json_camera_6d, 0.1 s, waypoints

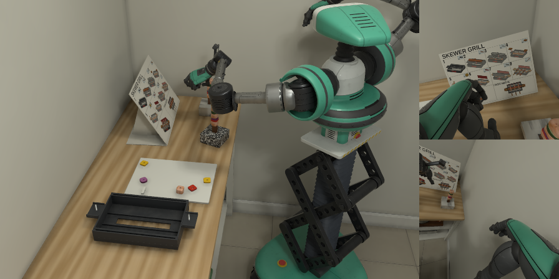R 467 -496 1991, 0 83 56, -66 -42 63, 96, tips 15 -12 123, 21 106 124, 4 106 125, -13 107 122, -28 104 102. L -58 -247 2110, -5 55 83, 99 -5 9, 26, tips 16 -19 107, 16 -75 108, 6 -43 74, -10 -40 66, -21 -40 59. Base. Camera 1182, -1 -83 -56
{"right": {"position": [0.467, -0.496, 1.991], "rotation": [-0.752, 0.369, -0.546, -0.659, -0.418, 0.626], "gripper": 0.096, "thumb": [0.015, -0.012, 0.123], "index": [0.021, 0.106, 0.124], "middle": [0.004, 0.106, 0.125], "ring": [-0.013, 0.107, 0.122], "little": [-0.028, 0.104, 0.102]}, "left": {"position": [-0.058, -0.247, 2.110], "rotation": [-0.089, -0.833, 0.546, 0.995, -0.049, 0.087], "gripper": 0.026, "thumb": [0.016, -0.019, 0.107], "index": [0.016, -0.075, 0.108], "middle": [0.006, -0.043, 0.074], "ring": [-0.010, -0.040, 0.066], "little": [-0.021, -0.040, 0.059]}, "base": [0.000, 0.000, 0.000]}

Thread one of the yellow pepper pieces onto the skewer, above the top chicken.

{"right": {"position": [0.467, -0.495, 1.992], "rotation": [-0.753, 0.372, -0.543, -0.659, -0.417, 0.626], "gripper": 0.096, "thumb": [0.015, -0.012, 0.123], "index": [0.021, 0.106, 0.124], "middle": [0.004, 0.106, 0.125], "ring": [-0.013, 0.107, 0.122], "little": [-0.028, 0.104, 0.102]}, "left": {"position": [-0.115, -0.193, 2.044], "rotation": [-0.193, -0.823, 0.534, 0.977, -0.112, 0.180], "gripper": 0.026, "thumb": [0.016, -0.018, 0.107], "index": [0.016, -0.075, 0.108], "middle": [0.006, -0.043, 0.074], "ring": [-0.010, -0.040, 0.066], "little": [-0.021, -0.040, 0.059]}, "base": [0.000, 0.000, 0.000]}
